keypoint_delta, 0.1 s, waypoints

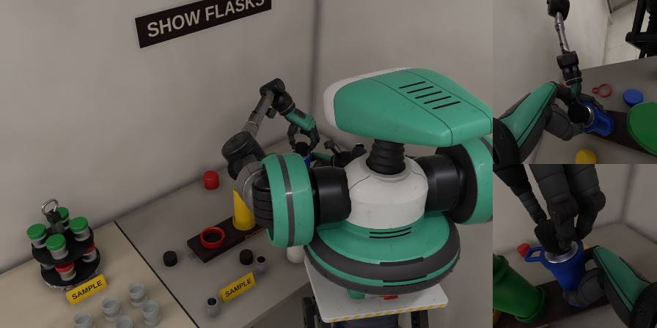R 155 1022 1298, -72 69 -9, -13 0 99, 52, tips 15 13 124, 24 79 125, 7 80 126, -10 43 56, -22 41 51. L 155 905 1298, 1 100 0, -96 1 27, 33, tips 14 -20 124, 24 -69 126, 5 -67 125, -10 -43 56, -22 -42 51. Base. Camera 1116, -2 60 80, 100 3 0

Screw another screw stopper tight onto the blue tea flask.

R501501501499499514502500485t502535491i498482496m499485497r500500500l501499501 L500499500494501498505501502t500501500i500499500m500499500r500501500l500500500 B499500500
